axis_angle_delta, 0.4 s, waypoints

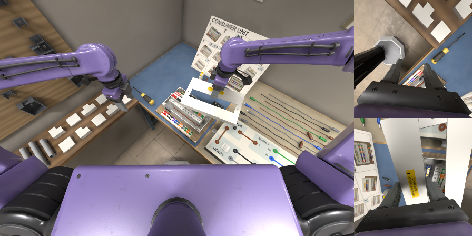R 482 -191 168, 11 -5 -99, -90 42 -12, 64. L 400 215 188, 0 0 -100, 98 -19 0, 57. Base. Head 0 64. Camera 112 0 619, 44 0 -90, -1 -100 0

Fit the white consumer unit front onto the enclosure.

right position: 0.5 9.2 -1.5; rotation: -0.11 -0.21 -0.97 15.9; gripper: 5.4
left position: 0.0 0.0 0.0; rotation: -0.98 0.20 0.03 0.1
base: 0.0 0.0 0.0
